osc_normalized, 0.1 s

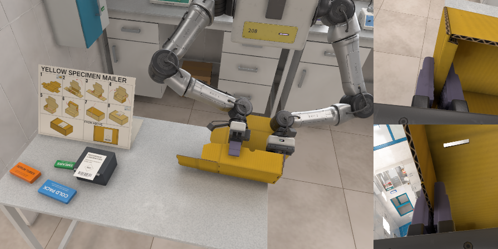R 534 -69 968, 91 0 -41, -41 2 -91, 3. L 508 100 916, 91 2 -42, 1 -100 -2, 9. Base. Camera 1250 -115 1758, -72 -13 -69, -20 98 2

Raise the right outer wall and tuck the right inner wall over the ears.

[0.032, -0.020, -0.023, 0.011, 0.160, -0.008, 1.00, 0.002, -0.025, -0.001, -0.002, 0.149, 0.016, 0.88, 0.000, 0.000, 0.000]
